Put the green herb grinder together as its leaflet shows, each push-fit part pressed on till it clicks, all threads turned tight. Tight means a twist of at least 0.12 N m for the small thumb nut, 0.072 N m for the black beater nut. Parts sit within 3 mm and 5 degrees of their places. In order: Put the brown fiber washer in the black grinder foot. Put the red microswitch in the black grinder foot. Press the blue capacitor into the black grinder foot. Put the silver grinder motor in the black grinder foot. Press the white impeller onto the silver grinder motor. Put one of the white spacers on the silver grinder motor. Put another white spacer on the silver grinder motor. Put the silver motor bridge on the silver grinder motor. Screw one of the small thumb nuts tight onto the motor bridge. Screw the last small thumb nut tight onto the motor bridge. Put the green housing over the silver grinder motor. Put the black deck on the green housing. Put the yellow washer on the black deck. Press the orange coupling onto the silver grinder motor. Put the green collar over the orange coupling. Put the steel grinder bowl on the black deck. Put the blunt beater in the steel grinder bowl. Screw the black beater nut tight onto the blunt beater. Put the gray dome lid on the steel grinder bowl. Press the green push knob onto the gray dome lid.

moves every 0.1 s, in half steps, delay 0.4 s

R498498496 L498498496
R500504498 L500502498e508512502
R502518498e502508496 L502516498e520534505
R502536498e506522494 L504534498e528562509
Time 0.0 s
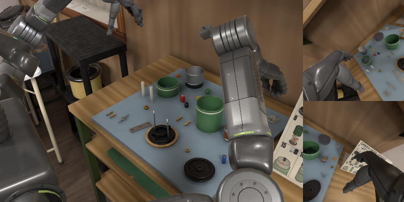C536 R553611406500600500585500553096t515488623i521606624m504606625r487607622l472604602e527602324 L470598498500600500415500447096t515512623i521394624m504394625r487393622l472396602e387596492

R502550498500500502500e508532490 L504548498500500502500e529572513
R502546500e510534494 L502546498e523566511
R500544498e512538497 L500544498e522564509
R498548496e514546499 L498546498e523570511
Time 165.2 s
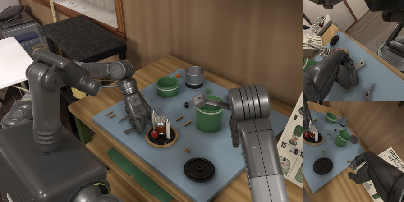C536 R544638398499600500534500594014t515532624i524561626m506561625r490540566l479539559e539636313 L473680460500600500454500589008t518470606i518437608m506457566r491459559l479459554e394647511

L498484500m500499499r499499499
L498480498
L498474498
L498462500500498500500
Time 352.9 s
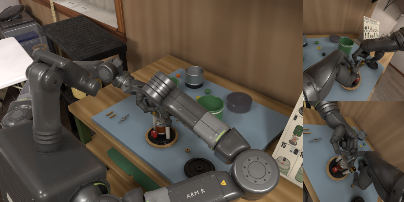C536 R501656442500600500534500594003t505534606i529560609m506545570r490541562l478541556e543631362 L491655451524557422404501471000t520459604i519447605m507457569r490459561l478460556e385645511

Ri495494496
R500502498t508505496i495494495
Rt508505496i495494495
Rt508506496i495493495
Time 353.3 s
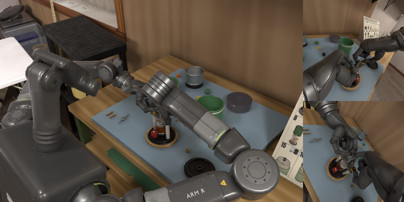C536 R501656442500600500534500594000t508537607i527558610m506545570r490541562l478541556e543631362 L491655451524557422404501471000t520459604i519447605m507457569r490459561l478460556e385645511

Rt507507497i496493496
Rt506507497
hold
Rt502499500i500501500
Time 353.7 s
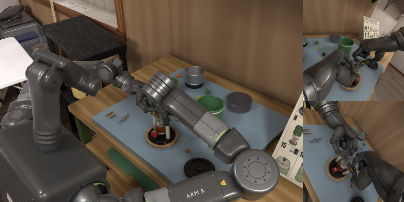C536 R501656442500600500534500594003t513535606i522560609m506545570r490541562l478541556e543631362 L491655451524557422404501471000t520459604i519447605m507457569r490459561l478460556e385645511

Rt502497500i500504500
Rt501497499
Rt496498499i504502499
Rt490501500i509499499
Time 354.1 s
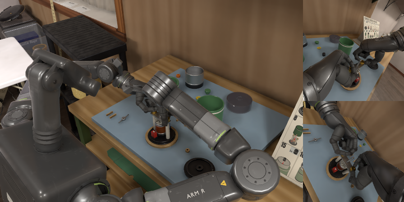C536 R501656442500600500534500594004t518534606i518561609m506545570r490541562l478541556e543631362 L491655451524557422404501471000t520459604i519447605m507457569r490459561l478460556e385645511

Rt487503501i511496500
Rt490504500i507495500
Rt497505499i501494499
Rt504508499i497492498
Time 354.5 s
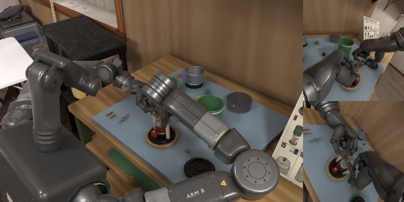C536 R501656442500600500534500594009t514531606i522564608m506545570r490541562l478541556e543631362 L491655451524557422404501471000t520459604i519447605m507457569r490459561l478460556e385645511

Rt507509498i495491497
Rt506505499
Rt506505498i495494497
Rt507504497
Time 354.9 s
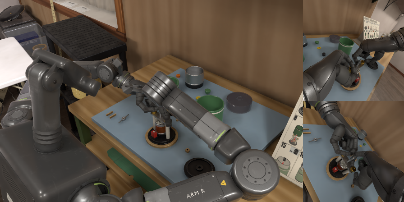C536 R501656442500600500534500594000t507537605i528558608m506545570r490541562l478541556e543631362 L491655451524557422404501471000t520459604i519447605m507457569r490459561l478460556e385645511

Rt508504497i495494496
Rt509505497i495494496
Rt509506496i495494495
Rt508507496i495493495
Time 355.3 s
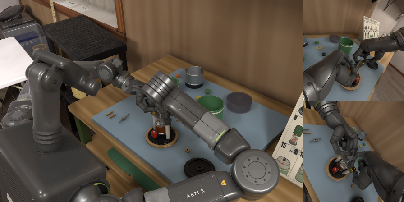C536 R501656442500600500534500594000t508536606i527558609m506545570r490541562l478541556e543631362 L491655451524557422404501471000t520459604i519447605m507457569r490459561l478460556e385645511

Rt507507496i497492496
hold
Rt502499500i499500500
Rt502498499i499503499
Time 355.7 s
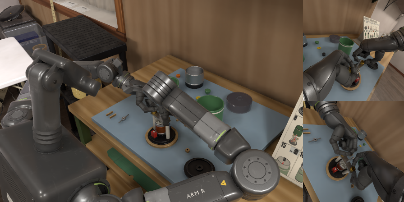C536 R501656442500600500534500594003t515534606i521561609m506545570r490541562l478541556e543631362 L491655451524557422404501471000t520459604i519447605m507457569r490459561l478460556e384645511

Rt501497499i499505499
Rt498498500i502503499
Rt492499501i507500500
Rt488502500i511496500
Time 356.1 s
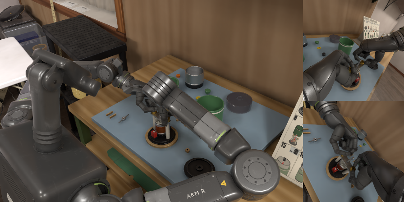C536 R501656442500600500534500594006t518533606i518562609m506545570r490541562l478541556e543631362 L491655451524557422404501471000t520459604i519447605m507457569r490459561l478460556e384645511

Rt488503500i509495500
Rt494505500i504495500
Rt501507499i498493498
Rt506509498i495491497
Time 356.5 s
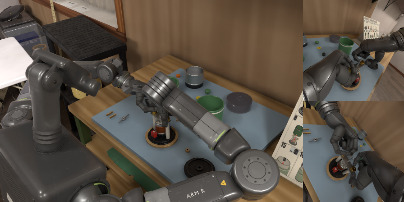C536 R501656442500600500534500594008t511531606i525564609m506545570r490541562l478541556e543631362 L491655451524557422404501471000t520459604i519447605m507457569r490459561l478460556e385645511

Rt507506498i495493497
hold
Rt507504498i495494497
Rt507504497
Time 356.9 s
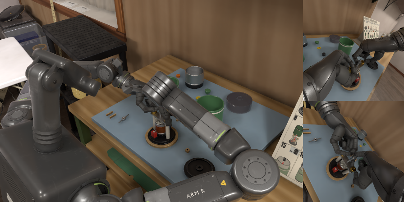C536 R501656442500600500534500594000t506537605i528557608m506545570r490541562l478541556e543631362 L491655451524557422404501471000t520459604i519447605m507457569r490459561l478460556e385645511

Rt508505497i495494496
Rt508506497i495494496
Rt508506497
Rt508507496i497493496
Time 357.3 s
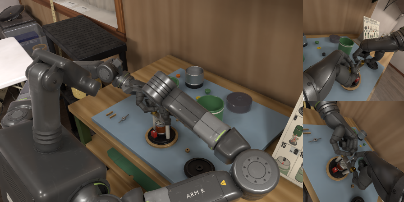C536 R501656442500600500534500594001t509536606i525559609m506545570r490541562l478541556e543631362 L491655451524557422404501471000t520459604i519447605m507457569r490459561l478460556e385645511

Rt507507496
Rt503499499i498500499
Rt502498500i499502500
Rt502497500i499504500
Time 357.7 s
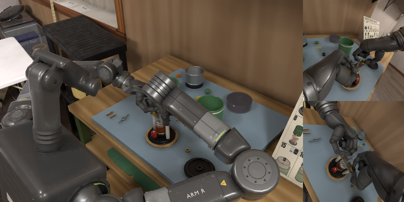C536 R501656442500600500534500594004t515534607i520561609m506545570r490541562l478541556e543631362 L491655451524557422404501471000t520459604i519447605m507457569r490459561l478460556e384645511

Rt500498500i501503500
Rt494499500i505501500
Rt489501500i510498499
Rt488503500i511495499
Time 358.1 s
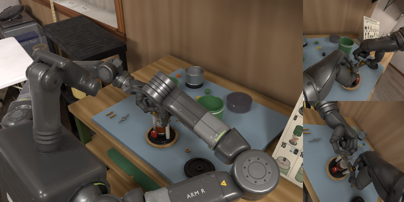C536 R501656442500600500534500594007t518532606i517564609m506545570r490541562l478541556e543631362 L491655451524557422404501471000t520459604i519447605m507457569r490459561l478460556e384645511

Rt492504500i506495500
Rt499506499i500494499
Rt505508499i496492498
Rt507509498i495491497
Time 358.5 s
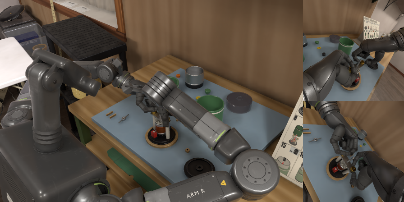C536 R501656442500600500534500594008t510531606i525564609m506545570r490541562l478541556e543631362 L491655451524557422404501471000t520459604i519447605m507457569r490459561l478460556e384645511

Rt506505499
Ri495494497
Rt507504497i495494496
Rt508504497i495494496
